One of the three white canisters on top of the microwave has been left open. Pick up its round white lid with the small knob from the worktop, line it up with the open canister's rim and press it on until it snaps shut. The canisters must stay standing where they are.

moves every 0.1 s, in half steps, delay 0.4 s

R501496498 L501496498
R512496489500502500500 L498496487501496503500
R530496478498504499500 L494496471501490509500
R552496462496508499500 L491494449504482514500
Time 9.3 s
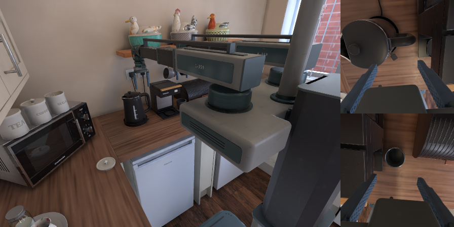C527 R521594577500600500586500552080e535531555 L449594534501600500585499552080e462531511

R568494450494512500500 L486492433507476519500
R579494443492514500500 L482490423505472523500
R582494440492514498500 L483488421505470525500
R579496441492514498500 L480486423505470523500
R579496441492514498500 L479484420505472523500
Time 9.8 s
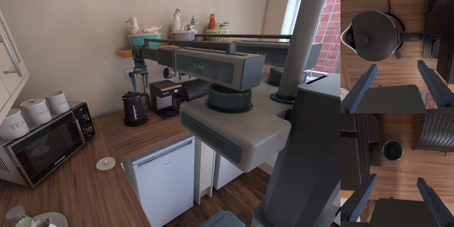C527 R528594572501600498588500548080e540531551 L447594526493600502580504560080e464531505

R577494442492514498500 L481482421505472523500
R579494441492514498500 L483480421507472523500
R579494443492514498500 L483478421505472523500
R579494443492514498500 L483476419505470523500
R579494441492514498500 L482476419505470523500
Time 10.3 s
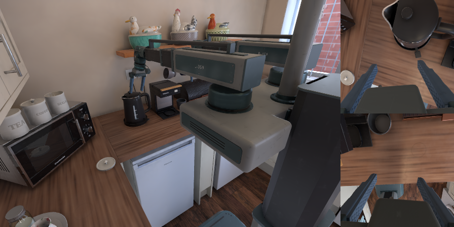C527 R549594557501600491593502536080e559531540 L442591506472596502559515579080e473531484

R579494441494514500500 L482474417505470523500
R579494441494514498500 L483472419505472523500
R579494443492514498500 L485470420505472523500
R579494443492514498500 L483470419505472523500
R577494442492514498500 L483468419505472523500
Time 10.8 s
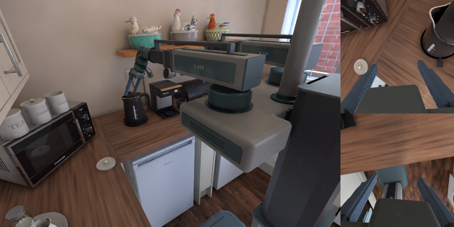C527 R570593542501599484597503523080e577531528 L437586485453588497532520593080e480531467

R569494446492512498500 L486470424504474522500
R561494454494510498500 L489474434505476518500
R555496459494510498500 L489476442503480516500
R560494456494510498500 L488474438503478518500
R569494448494512498500 L487470427504474520500
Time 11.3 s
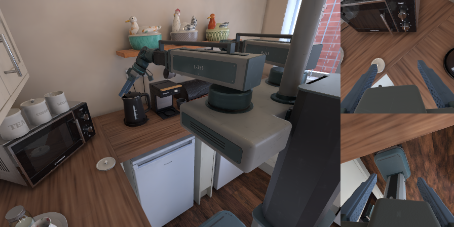C527 R591592527499597478599503510080e595531516 L432579464438577487503518598080e486531452

R576492444492514498500 L487466421505472523500
R577492440492514498500 L487464416505472523500
R577494442492514498500 L487466416505470523500
R577494440492512498500 L487466416505470523500
R568494450494512498500 L487468427504474520500
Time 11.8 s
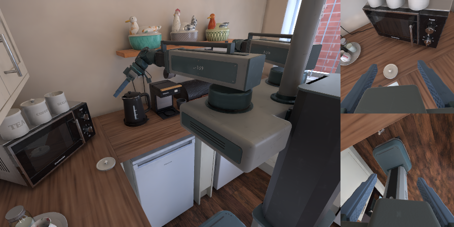C527 R608591515498596473600502500080e610531507 L429573447430567476479513597080e489531443

R549494463494508498500 L491476447503482516500
R530496478496504499500 L495486469501490509500
hold
L501496496
hold
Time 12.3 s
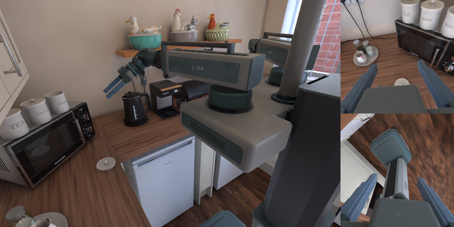C527 R627590501495594467599501487080e626531496 L425565426426554461454502589080e489531433

hold
hold
hold
R501498498
hold
hold
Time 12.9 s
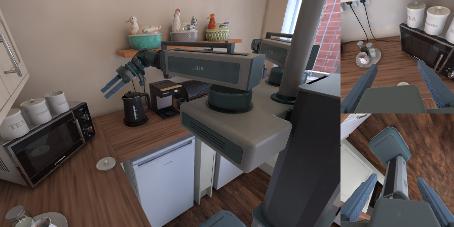C527 R629590499495594466599500487080e629531494 L424564424426552459452500587080e489531431

hold
R501502498 L501502498
R501510498e500512500 L501508498e500512500
R501518498e500520500 L501518498e500520500
R501524498e500526500 L501524498e500526500
R501530498e500532500 L501530498e500532500
R501538498e498538499 L501538498e498538499
R501546498e499544497 L501546498e498544499
R501552498e497546495 L501550498e496546499
R501556498e498546493 L501556498e496546499
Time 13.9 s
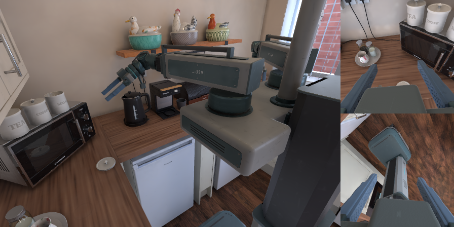C527 R629593499495594466599500487080e629535494 L425567424426552459452500587080e489535431

R501554498e497544495 L501554498e496544499
R501554498e499544497 L501550498e497544501
R500552500e500546500 L501548498e499546502
R500554500e498544499 L501548498e497544501
R501554498e498544499 L501548498e497544501
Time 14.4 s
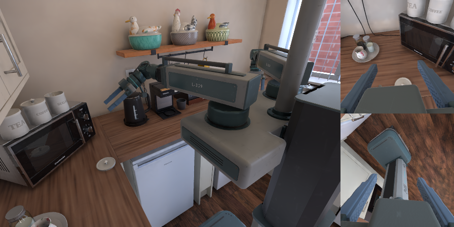C527 R629605499495594467599500487080e629546494 L425580424426554459452500588080e489546431

R501552498e499544497 L501548498e497544501
R501554498e500546500 L501548498e497546501
R501554498e498546499 L500548500e497546501
R501554498e499544497 L500548500e497544501
R501554498e498546499 L501550498e498546499
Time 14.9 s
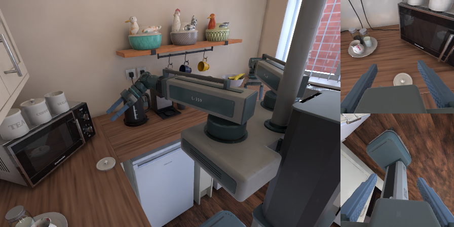C527 R629618499495594468599500487080e629559494 L425592424426554459452500588080e489559431

R501554498e498544499 L501550498e498544499
R501556498e499546497 L501550498e498546499
R500552500e500544500 L501546498e500544500
R500552500e499544502 L501546498e500544500
R501554498e500546500 L501548498e497546501
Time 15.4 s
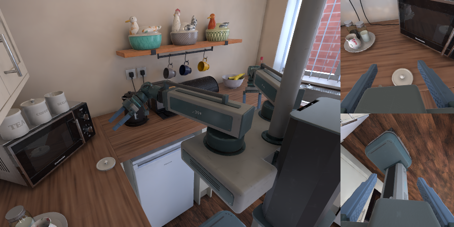C527 R629630499495594468599500487080e629571493 L424605424426554459452500587080e489571431

R501552498e499544497 L501548498e497544501
R501552498e500544500 L501548498e497544501
R500554500e499544497 L500550500e497544501
R501554498e499544497 L500550500e497544501
R501554498e499544497 L501550498e498544499
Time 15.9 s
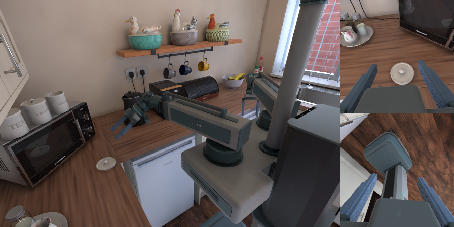C527 R629643499495594467599500487080e629584493 L424617424426554459452500587080e489584431

R501554498e499546497 L501550498e498546499
R500554500e498546499 L501548498e500546500
R500552500e500544500 L501546498e499544502
R501554498e499544497 L501550498e500544500
R501552498e501544498 L500548500e497544501
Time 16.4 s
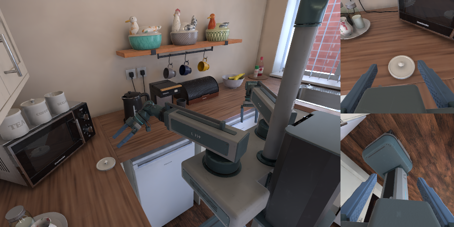C527 R629655499495594468599500487080e629596493 L424630424426554459452500587080e489596431

R501554498e500546500 L500548500e499546502
R500550500e499546502 L501546498e499546502
R500544500e501544504 L501540498e502544501
R500536500e500540506 L501532498e501540503
R501526498e499530502 L500524500e501530503
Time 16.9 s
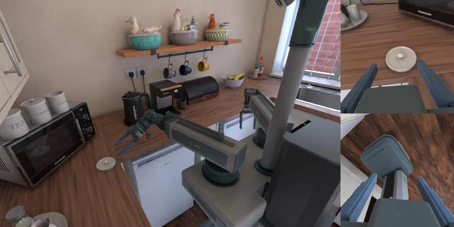C527 R629668499495594467599500487080e629609493 L424642424426554459452500588080e489609431

R501516498e500518500 L501516498e499518502
R501508498e500510500 L501508498e500510500
hold
hold
L483498495
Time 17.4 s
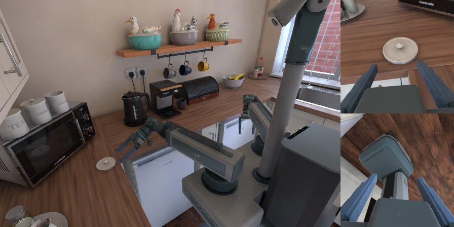C527 R629678499495594466599500487080e629619494 L424652424426552459452500587080e489619431

L466498489
L447500481502498501500
L438500476503498499480
L441502473
L455502477501500498466
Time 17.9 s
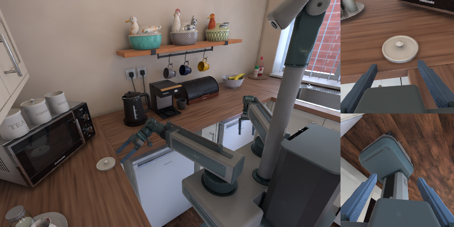C527 R629680499495594466599500487080e629621494 L423654423425552459452500588080e488621431

L471502485501500498500
L483502488
L492500493
hold
hold
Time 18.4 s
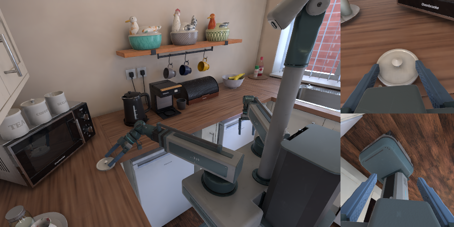C527 R629680499495594466599500487080e629621494 L409655418427554458451500587065e475621428

L500498500500500500463
hold
hold
hold
hold
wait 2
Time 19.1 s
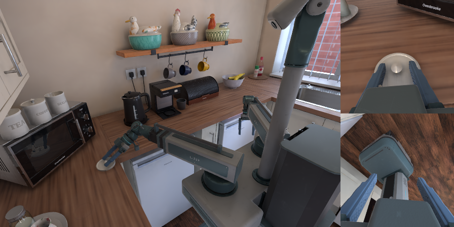C527 R629680499495594466599500487080e629621494 L406655417427554459451500587046e473621427

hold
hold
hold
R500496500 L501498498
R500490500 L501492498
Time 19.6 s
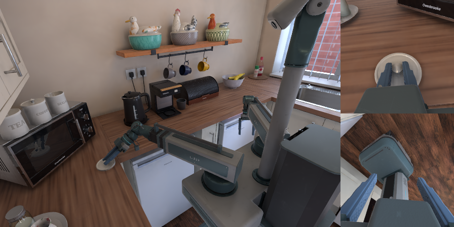C527 R629680499495594466599500487080e629621494 L406655417427554459451500587019e473621427

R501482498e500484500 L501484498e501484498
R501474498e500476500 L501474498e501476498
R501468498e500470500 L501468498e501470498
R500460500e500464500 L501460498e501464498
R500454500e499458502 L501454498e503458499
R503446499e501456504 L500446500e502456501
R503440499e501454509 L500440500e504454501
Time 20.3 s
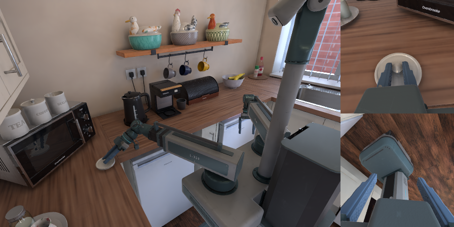C527 R629677499495594466599500487080e629618494 L406652416427554459451500587019e473618427

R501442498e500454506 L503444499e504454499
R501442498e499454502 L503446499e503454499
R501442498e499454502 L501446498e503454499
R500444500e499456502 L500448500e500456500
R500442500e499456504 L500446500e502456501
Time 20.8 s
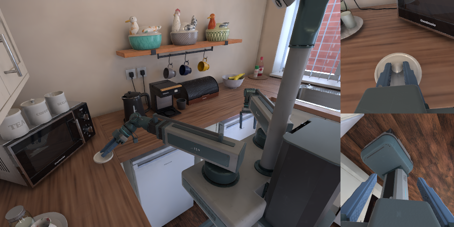C527 R629665499495594465599500487080e629607495 L406640416426553458451500587022e473607427

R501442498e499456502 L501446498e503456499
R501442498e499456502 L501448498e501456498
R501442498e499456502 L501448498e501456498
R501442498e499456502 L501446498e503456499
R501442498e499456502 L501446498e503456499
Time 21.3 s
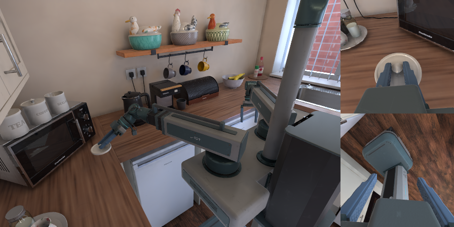C527 R629653499495593465599500487080e629594495 L406627417426553458451500587022e473594427

R501444498e500454500 L501450498e501454498
R500444500e500454500 L500450500e500454500
R500444500e499456502 L500448500e500456500
R501442498e499454502 L501446498e503454499
R501444498e499456502 L501448498e503456499
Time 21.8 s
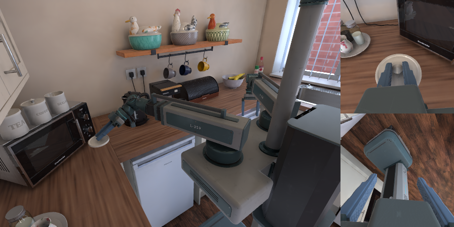C527 R629640499495593464599500487080e629582495 L406615416426553458451500587019e473582427

R501442498e501456503 L501446498e503456499
R501442498e499456502 L501448498e503456499
R503442499e501456503 L503446499e503456499
R503444499e499456502 L501448498e503456499
R501444498e500456500 L501448498e501456498
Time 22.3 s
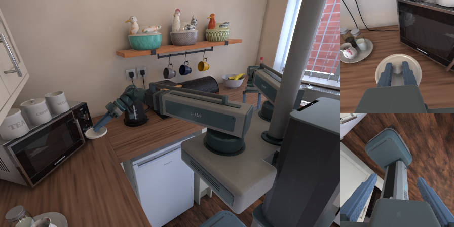C527 R629628499495593465599500487080e629569495 L406602416426553458451500587019e473569427

R501442498e499456502 L501448498e501456498
R500442500e499454504 L501448498e503454499
R500442500e499454502 L500446500e502454501
R501442498e499456502 L500446500e502456501
R501446498e500456500 L501450498e501456498
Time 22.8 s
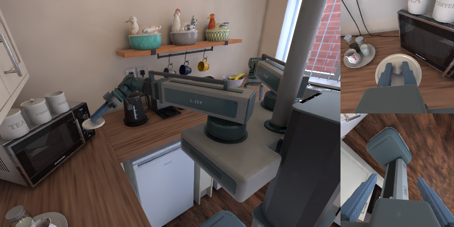C527 R629615499495593465599500487080e629557495 L406590416426553458451500587019e473557427

R501452498e499456496 L501456498e499456497
R501460498e498460493 L501464498e499460497
R501470498e499472497 L501474498e499472497
R500484500e500484500 L501484498e501484498
R500492500e500494500 Le503494499
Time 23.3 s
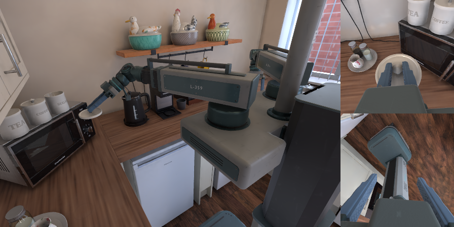C527 R629603499495593465599500487080e629544495 L406577417426553458451500587019e473544427

Re500498500
L503498499
hold
hold
L479492512499500504500
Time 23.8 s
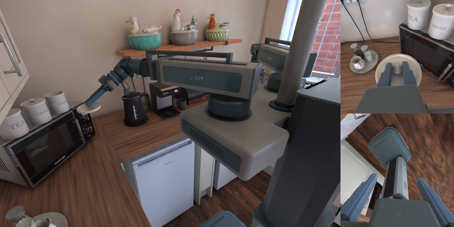C527 R629597499495594466599500487080e629537494 L406572417427554459451500587019e473537427

L457484529496500507500
R501498498 L433478546493500508500
L420474555493500510500
L412476560494500511500
L413478563495500509500
L413482563496502507500
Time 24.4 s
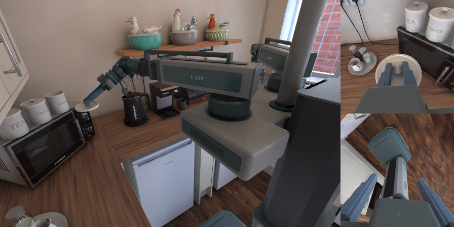C527 R629596499495594466599500487080e629537494 L402570419426552458451500587019e469537430

L414486561496502505500
L414488559
L414492559499500504500
L414494561
L416494560
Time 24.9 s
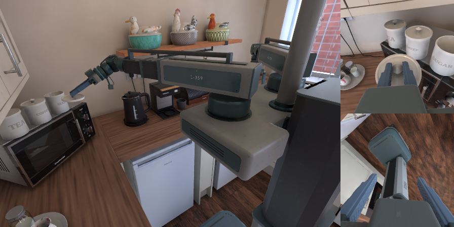C527 R629596499495594466599500487080e629537494 L380565436422544455450501587019e449537448

L430496549
L446496538
L462496526
L476496516
L489496507
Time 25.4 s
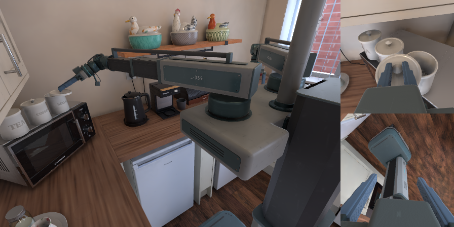C527 R629596499495594466599500487080e629537494 L357564452421542455450501587019e426537465

hold
hold
hold
hold
hold
